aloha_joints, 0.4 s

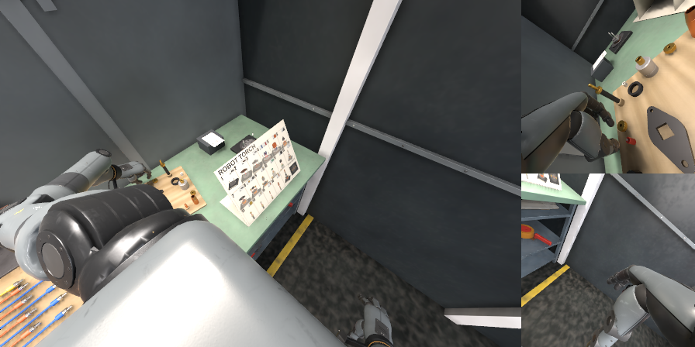R joints -47 16 -28 122 -22 -39 30, 293 -197 834, 1 1 -100, 100 0 1, 96, tips 17 -13 122, 29 106 123, 6 107 125, -18 107 121. L joints -41 56 31 58 117 -40 -85, 129 800 878, 5 26 -96, -99 -10 -7, 11, tips 17 -27 124, 25 -65 125, 6 -44 75, -13 -40 67. Torso joints 798. Base. Head 40 52. Camera 108 49 1547, 48 40 -78, 64 -77 0
[-0.719, 0.969, 0.538, 1.018, 2.050, -0.692, -1.485, 0.11, 0.017, -0.027, 0.124, 0.025, -0.065, 0.125, 0.006, -0.044, 0.075, -0.013, -0.040, 0.067, -0.814, 0.285, -0.481, 2.130, -0.383, -0.679, 0.519, 1.00, 0.017, -0.013, 0.122, 0.029, 0.106, 0.123, 0.006, 0.107, 0.125, -0.018, 0.107, 0.121, 0.798, 0.000, 0.000, 0.000, 0.698, 0.900]

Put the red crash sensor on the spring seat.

[-0.632, 0.935, 0.534, 0.918, 2.030, -0.722, -1.567, 0.12, 0.017, -0.027, 0.124, 0.025, -0.066, 0.125, 0.006, -0.044, 0.076, -0.013, -0.040, 0.068, -0.814, 0.285, -0.481, 2.130, -0.383, -0.679, 0.519, 1.00, 0.017, -0.013, 0.122, 0.029, 0.106, 0.124, 0.006, 0.107, 0.125, -0.018, 0.107, 0.121, 0.798, 0.000, 0.000, 0.000, 0.697, 0.900]
